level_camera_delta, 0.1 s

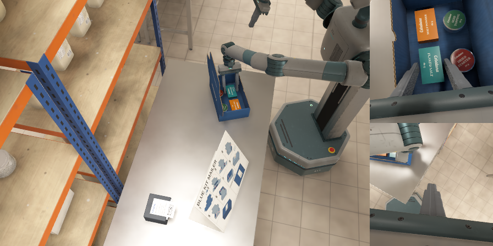R 312 1304 1419, -25 97 -5, -17 0 99, 0. L 202 1604 1189, 8 88 -46, -99 0 -17, 65. Base. Camera 1626, -4 86 51, 100 5 0

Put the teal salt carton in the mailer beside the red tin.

R500500500 L501500500 B500500500
